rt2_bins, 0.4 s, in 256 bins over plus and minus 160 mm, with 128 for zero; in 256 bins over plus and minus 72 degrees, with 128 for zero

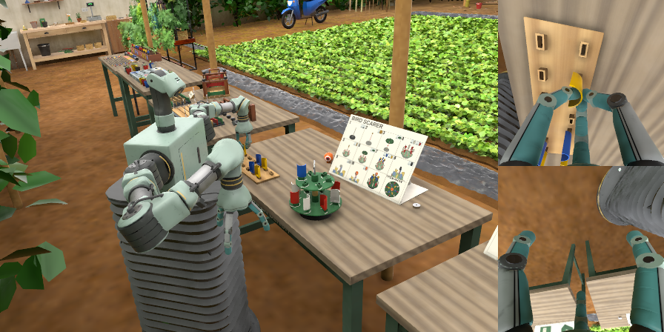R 368 -289 278, 1 0 -100, -1 100 0, 142, tips 0 -82 147, 71 41 147, -71 41 147. L 9 792 69, 0 0 -100, 8 100 0, 0, tips 0 7 145, 8 -4 146, -6 -2 145. Base. Camera 762 -1210 942, -32 85 -42, 95 31 -9

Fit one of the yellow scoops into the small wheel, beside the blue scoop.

0 128 128 128 128 128 128 0 128 128 128 128 128 128 128 128 128 128 127 129 128 128 128 230 128 128 128 128 128 128 128 128 128 128 128 128
